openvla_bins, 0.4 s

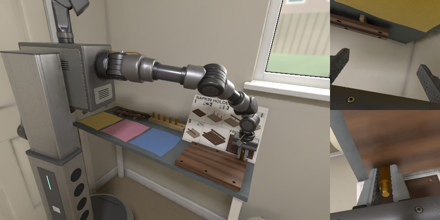R 396 239 878, 4 88 47, -85 -22 48, 19. L -493 -41 1303, 43 20 88, -88 -15 46, 110. Base. Camera 576, 3 -93 -37

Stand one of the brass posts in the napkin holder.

128 127 128 128 128 128 0 128 128 128 128 128 128 255 128 128 128
